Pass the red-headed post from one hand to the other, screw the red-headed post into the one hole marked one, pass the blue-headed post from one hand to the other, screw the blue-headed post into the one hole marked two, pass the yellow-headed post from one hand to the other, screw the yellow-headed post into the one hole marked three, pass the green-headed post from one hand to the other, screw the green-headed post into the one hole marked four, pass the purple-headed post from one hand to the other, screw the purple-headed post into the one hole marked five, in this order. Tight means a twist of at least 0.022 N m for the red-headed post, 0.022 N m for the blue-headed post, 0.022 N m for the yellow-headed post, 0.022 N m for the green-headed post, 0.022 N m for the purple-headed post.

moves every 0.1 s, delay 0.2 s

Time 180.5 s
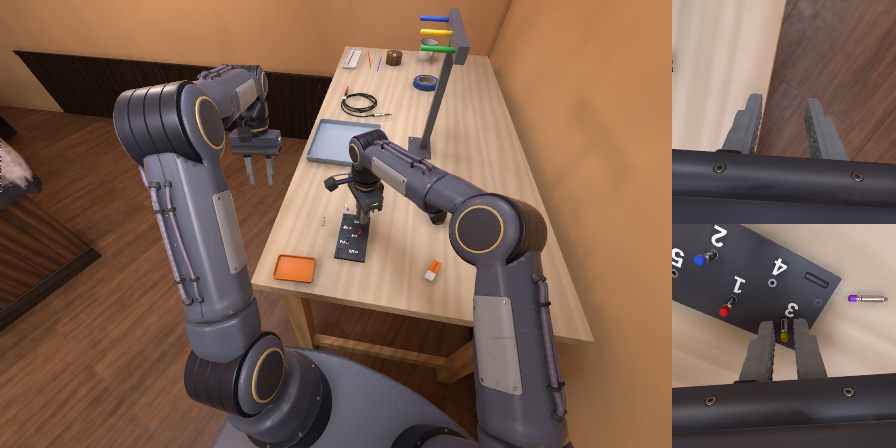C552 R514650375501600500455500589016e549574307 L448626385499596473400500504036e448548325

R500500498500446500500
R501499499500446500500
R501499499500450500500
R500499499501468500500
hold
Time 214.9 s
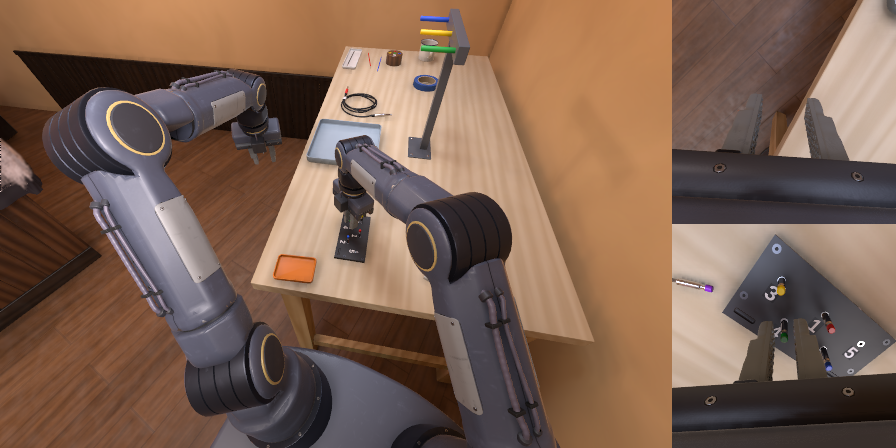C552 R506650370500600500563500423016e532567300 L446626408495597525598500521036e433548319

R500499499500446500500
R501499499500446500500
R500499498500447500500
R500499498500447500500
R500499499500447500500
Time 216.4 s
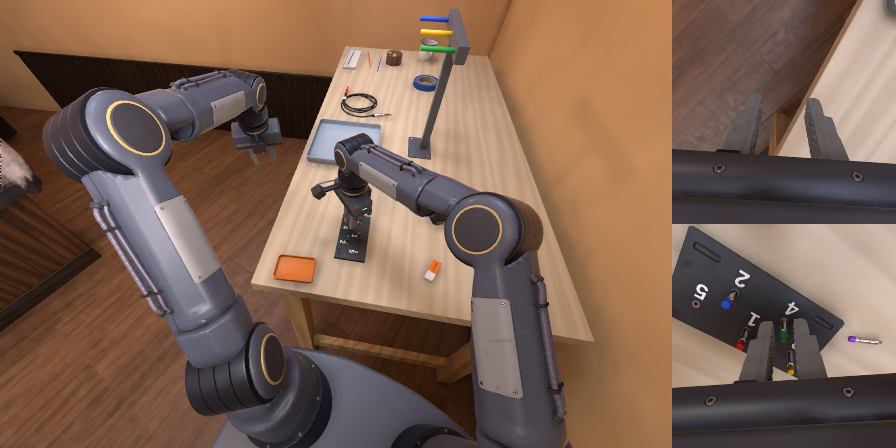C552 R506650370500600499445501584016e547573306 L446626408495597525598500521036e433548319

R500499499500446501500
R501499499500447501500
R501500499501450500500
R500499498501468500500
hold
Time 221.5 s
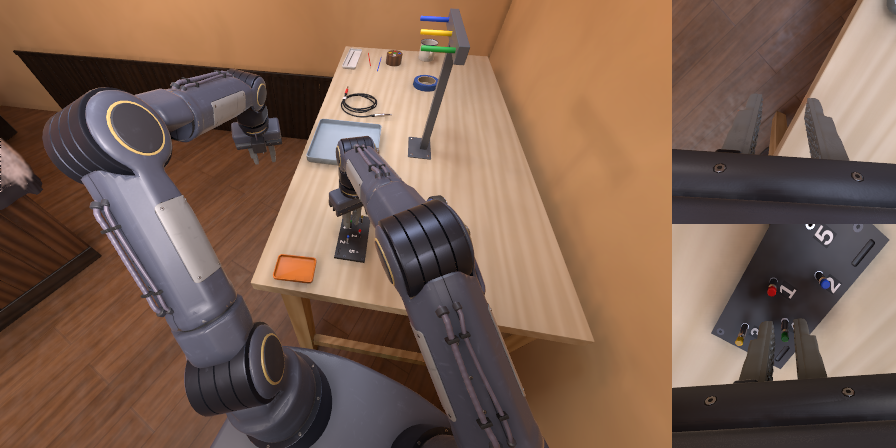C552 R506650370500600500412500452016e521568297 L446626408495597525598500522036e433548319

R501499499500447500500
R501499499500447500500
R500499499500447500500
R500499499500446500500
R500499498500445500500
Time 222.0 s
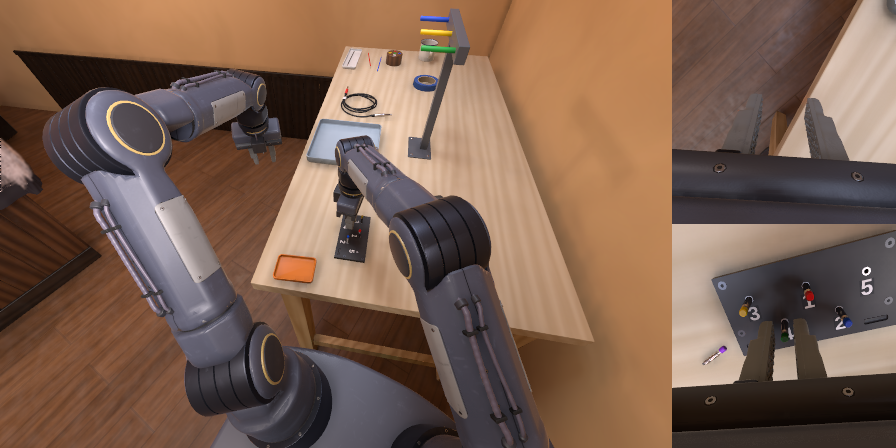C552 R506650370500600500477500403016e525567298 L446626408495597525598500522036e433548319

R501499498500446501500
R501499499500447501500
R501499499500447500500
R500499498500447500500
R500499499500446500500
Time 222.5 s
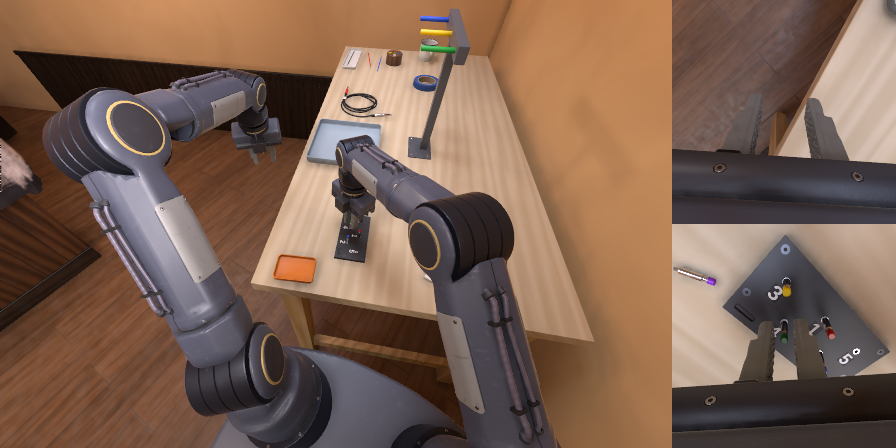C552 R506650370500600500571500430016e532567300 L446626408495597525598500521036e433548319

R500499499500446500500
R501500499500447500500
R500499499500447500500
R500499498500446500500
R500499498500445500500
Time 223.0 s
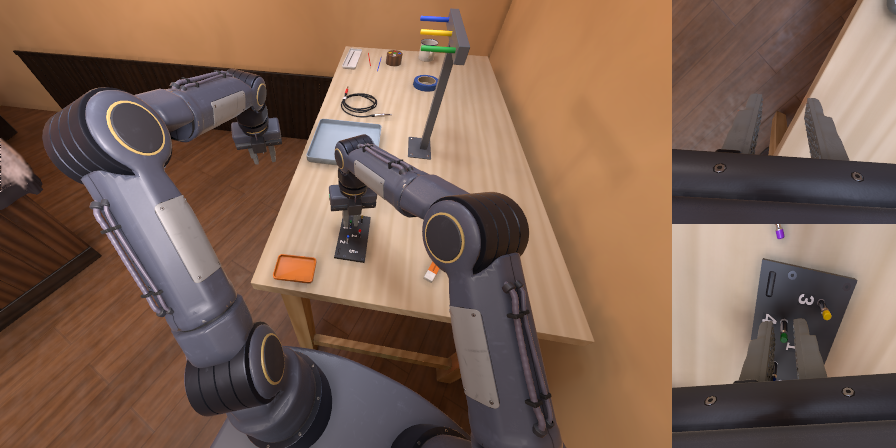C552 R506650370500600500598500522016e537568302 L446626408495597525598500521036e433548319

R501499499500446500500
R501499499500446501500
R501500499500447501500
R500500499500446500500
R500499499500446500500
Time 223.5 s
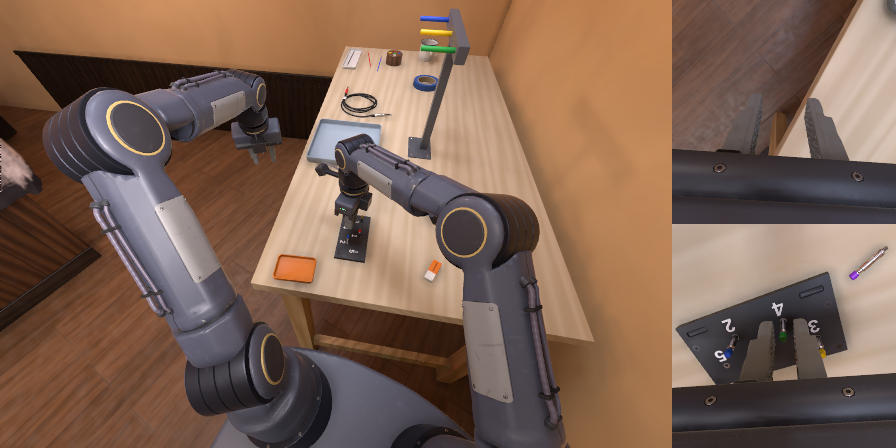C552 R506650370500600499533501594016e543570304 L446626408495597525598500521036e433548319

R500499498500446500500
R501500498501446500500
R501500499501446500500
R500499499500446500500
R500499499500446500500
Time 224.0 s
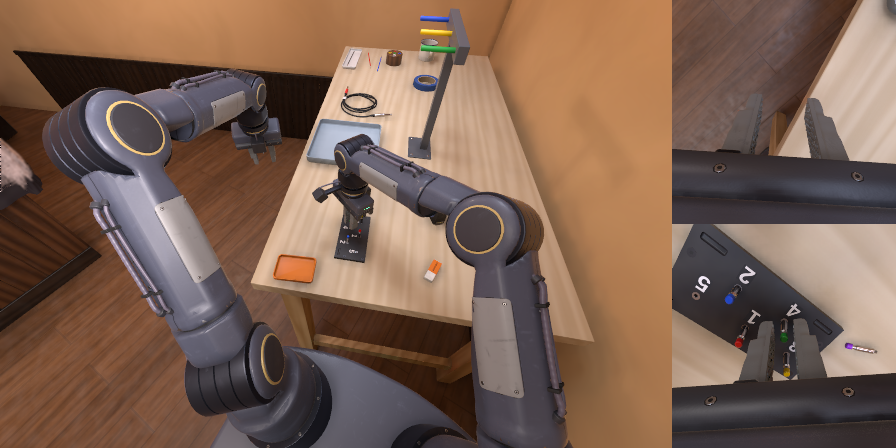C552 R506650370500600500437500578016e547573306 L446626408495597525598500521036e433548319

R501499499500447500500
R501499499500446500500
R500499499500451500500
R500499498500470500500
R500499499500488501500
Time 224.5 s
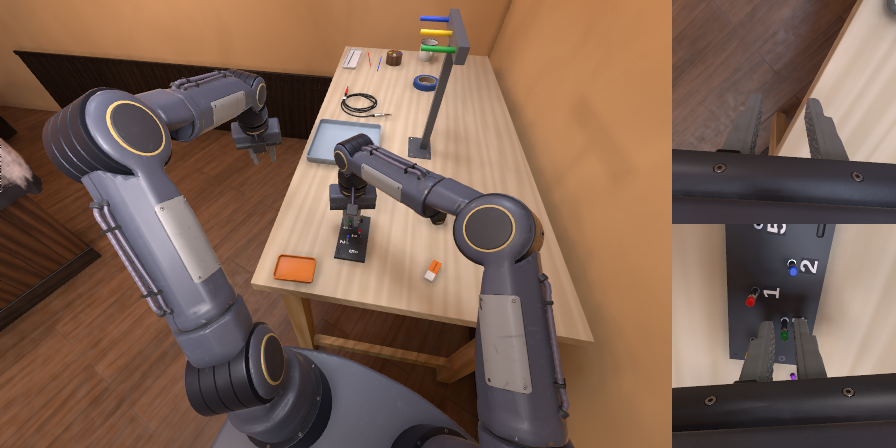C552 R506650370501600500401501489016e551576308 L446626408495597525598500521036e433548319

R501499499
R501499499500500500484
hold
hold
hold
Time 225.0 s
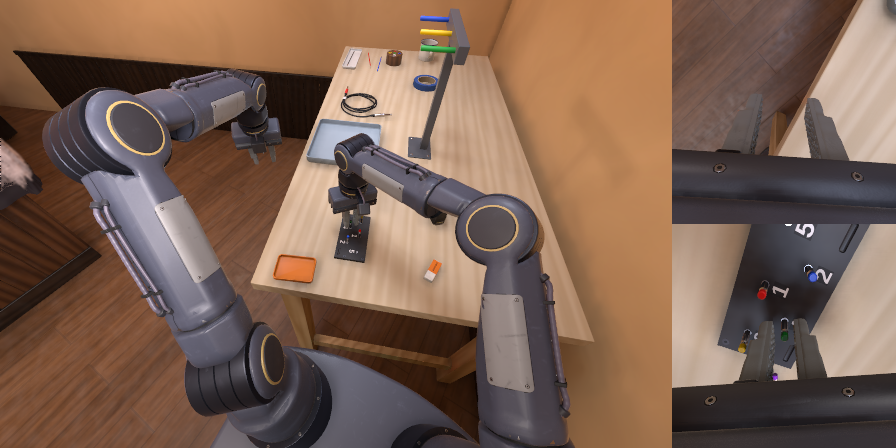C552 R506650370500600500405500470016e552577308 L446626408495597525598500521036e432548319

hold
hold
R501500499500504500500
R501500499500523500500
R501500499501543500500
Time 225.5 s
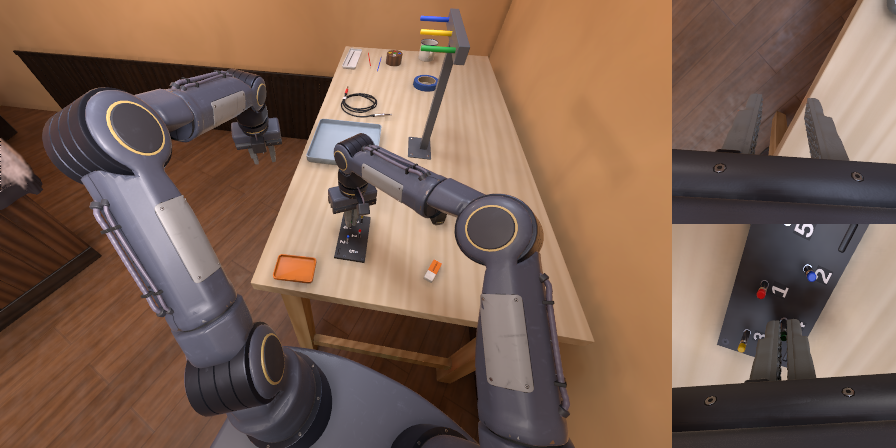C552 R506650370500600500404500471005e552577309 L446626408495597525598500522036e433548319

R501500499501552500500
R500500499500552500500
R500500499500553500500
R500500499500554499500e494498498
R500500499500554499500
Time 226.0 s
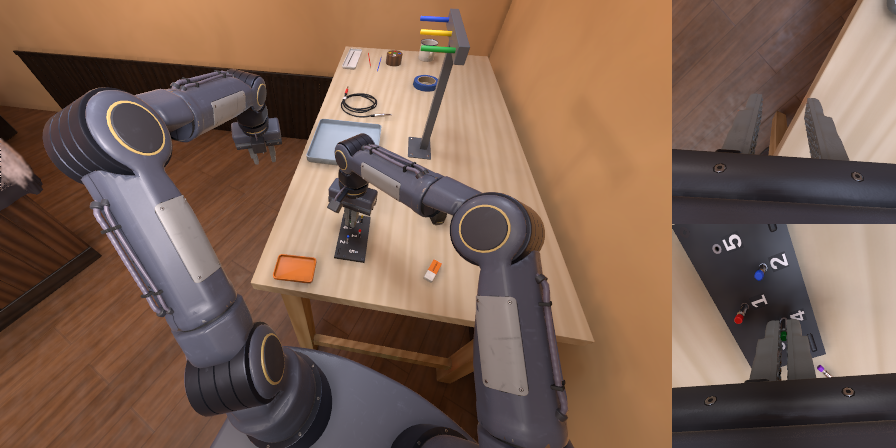C552 R506650370500600499414500550005e549574307 L446626408495597525598500521036e433548319

R500500499500553500500
R500500499501554500500
R500500499501553500500
R500500499500554500500
R500500499500553500500
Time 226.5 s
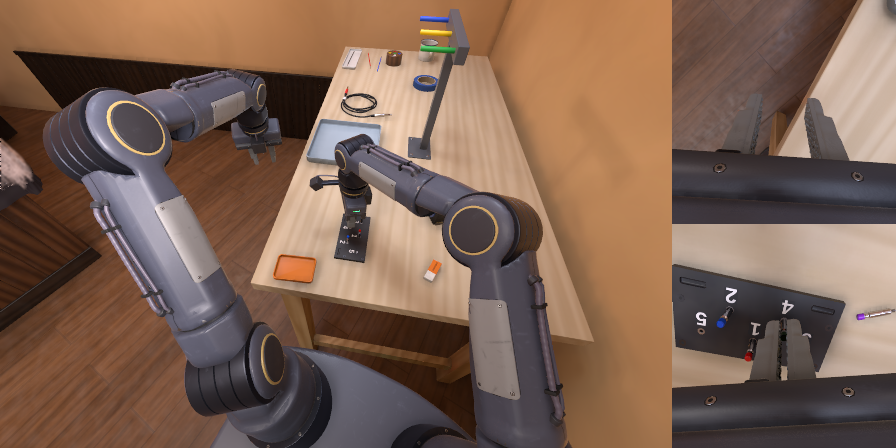C552 R506650370500600500498500600005e546572306 L446626408495597525598500522036e432548319

R500500499500554500500
R500500499500555500500
R500500499500555500500
R500500499500553500500
R500500499500553500500
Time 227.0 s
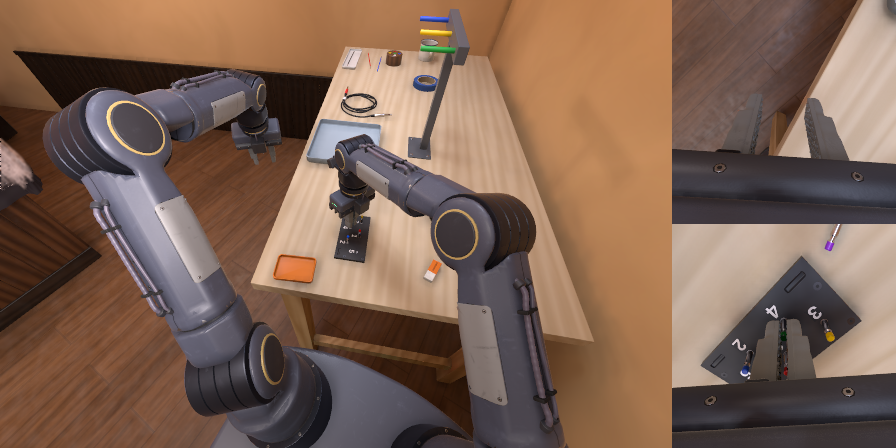C552 R506650370500600500584501554005e541569304 L446626408495597525598500522036e433548319

R500500500500554500500
R500500500500553500500
R500500500501553500500
R501500499501553500500
R501500500501553500500
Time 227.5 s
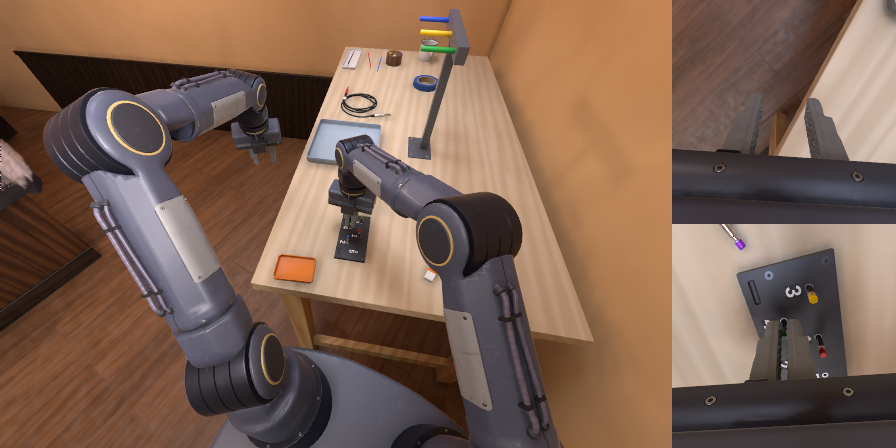C552 R506650370500600499591500459005e535568302 L446626408495597525598500521036e433548319

R501500500500554500500
R501500499500555500500
R501500499501555499500
R501500499500553499500
R501500499500554500500
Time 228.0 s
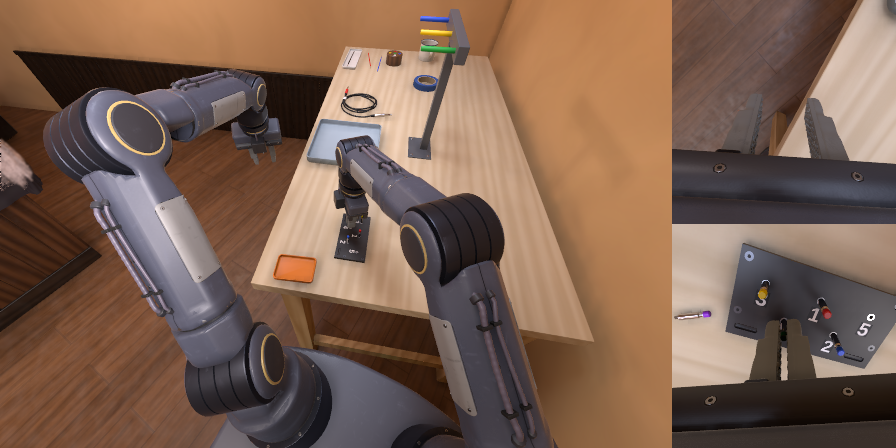C552 R506650370499600500513500401005e529567299 L446626408495597525598500521036e433548319

R501500499501553500500
R501500499500554499500
R501500499500551499511
R501500499500532500500
R501500499501511500500
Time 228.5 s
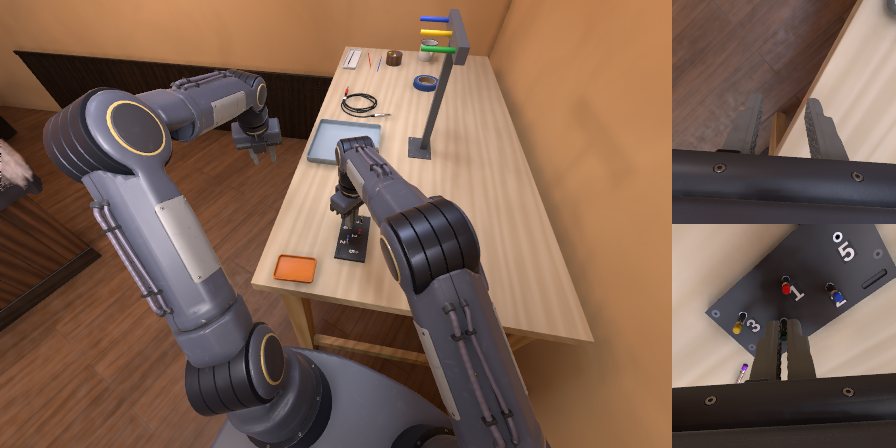C552 R506650370500600500423500436005e523568297 L446626408495597525598500521036e433548319

hold
hold
hold
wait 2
R500499499500477500500
R500499499500454500500
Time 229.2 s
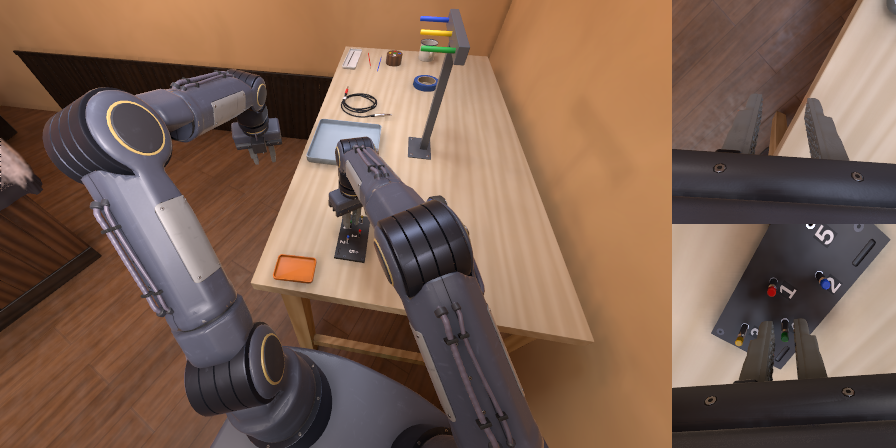C552 R506651370500600500412500452016e521568297 L446626408495597525598500521036e433548319

R500499499500447500500
R501499498500447500500
R501499498500446500500
R501499499500446500500
R500499499500447500500
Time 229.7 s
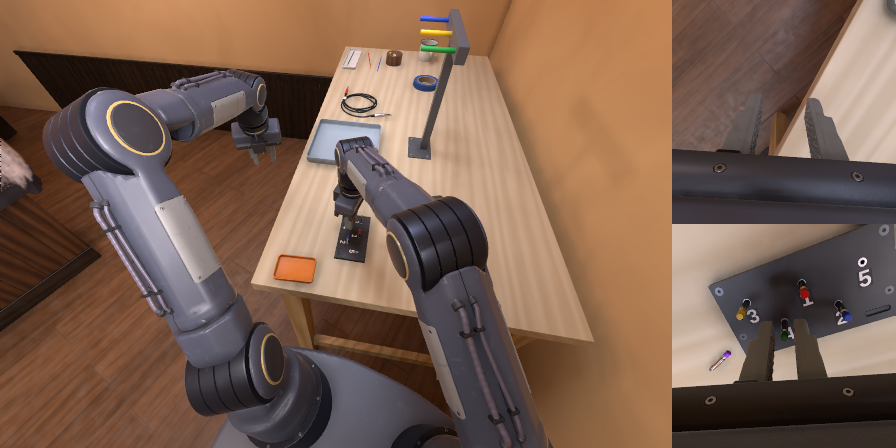C552 R506651370500600500468500405016e525567298 L446626408495597525598500522036e433548319

R500499499500447500500
R500499499500447500500
R501499499500446500500
R501499498500446500500
R501499498500446500500
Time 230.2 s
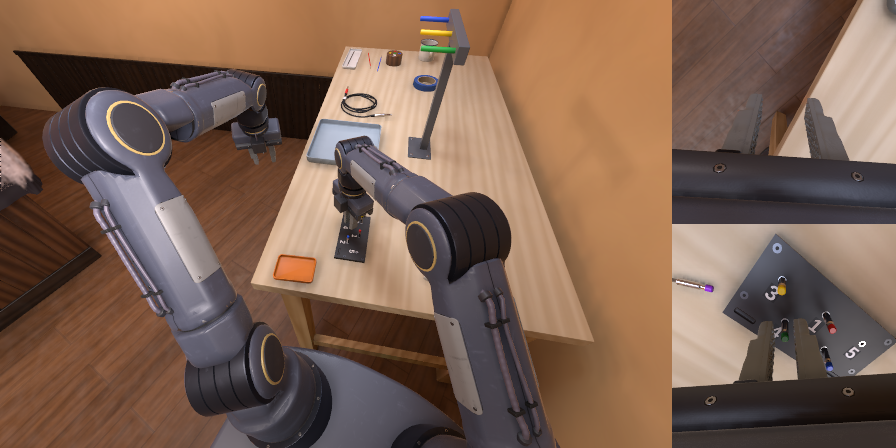C552 R506651370500600500563500422016e532567300 L446626408495597525598500521036e433548319

R500499499500446500500
R500500499500446500500
R500500498500447500500
R501499499500446500500
R501499499500447500500
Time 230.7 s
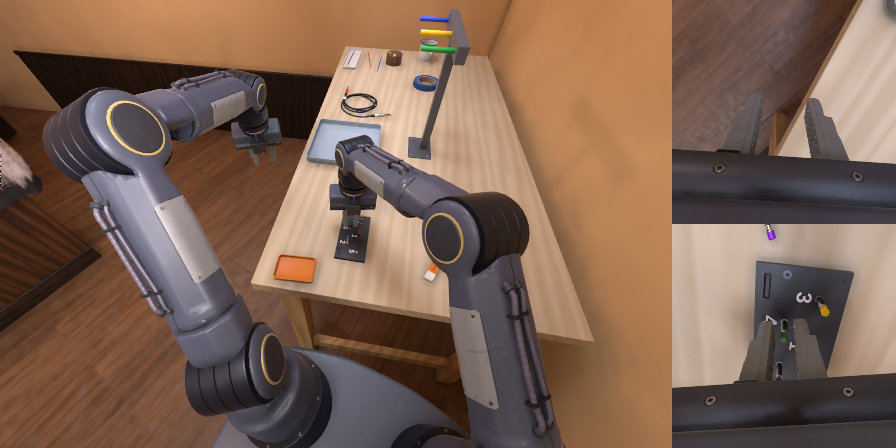C552 R506651370500600500599500512016e538568302 L446626408495597525598500521036e433548319

R500499499500446500500
R500499498500446500500
R501499499500447500500
R501500499500447500500
R500500499500446500500
